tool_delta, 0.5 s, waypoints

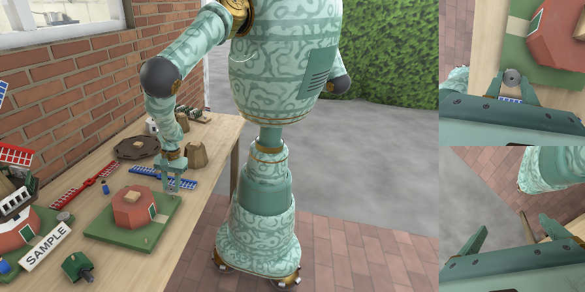R 367 515 1269, 0 100 -1, -74 0 -67, 110. L -180 595 699, -6 98 -19, -96 0 29, 37. Base. Camera 1402, 0 51 86, 100 1 0

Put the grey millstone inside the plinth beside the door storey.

R500500499500499500500 L505491506500500500490 B500500499
